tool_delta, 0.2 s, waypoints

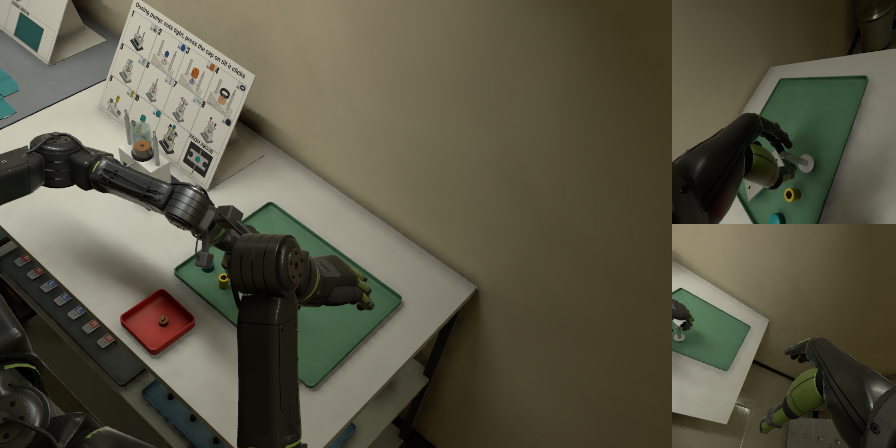R 61 790 557, 0 100 0, 76 0 65, 96, tips 15 -12 123, 21 106 124, 4 106 125, -13 107 122, -28 104 102. L -55 1119 865, 0 100 0, -97 0 -23, 22, tips 15 -28 124, 24 -65 126, 6 -65 125, -10 -40 66, -21 -39 59. Base. Camera 2017, 8 74 67, 99 -11 0

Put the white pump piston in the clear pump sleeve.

R500500500500500500500 L500501501500500500489t500495500i500506500m501505500r500500500l501501499 B500500500
